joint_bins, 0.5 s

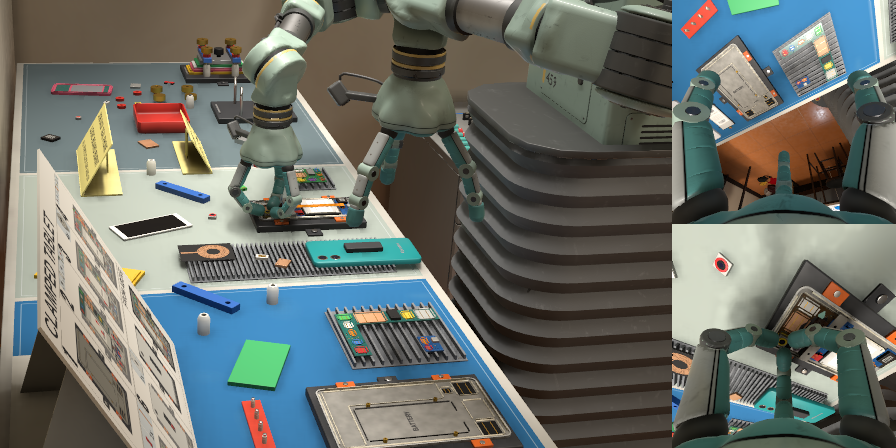R joints 84 38 -100 103 -126 92 37, 485 -185 18, 0 0 -100, -100 -2 0, 13, tips 0 -15 133, 12 7 132, -12 7 132. L joints 114 55 -102 120 -110 110 -61, 409 262 221, 0 0 -100, 0 -100 0, 142, tips 0 82 147, 71 -41 147, -71 -41 147. Torso joints 356. Base. Camera 786 1410 696, -23 -89 -39, -97 22 6

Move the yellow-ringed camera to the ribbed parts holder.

129 128 128 128 128 128 128 0 128 140 119 113 120 114 143 119 115 128 128 128 128 128 128 128 255 128 128 128 128 128 128 128 128 128 128 128 128 128
